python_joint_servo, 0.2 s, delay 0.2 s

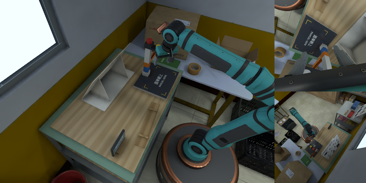R joints 13 -20 104 -7 85 34, 466 -118 323, 17 -16 -97, 72 69 2, 70. Base. Camera 297 618 959, 25 -58 -78, -90 -43 4
arm.servo_j([0.222, -0.355, 1.810, -0.117, 1.482, 0.590])
arm.gripper.move(0.070)
base.move(0.000, 0.000, 0.000)

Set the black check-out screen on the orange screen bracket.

arm.servo_j([0.007, -0.300, 1.848, -0.003, 1.581, 1.057])
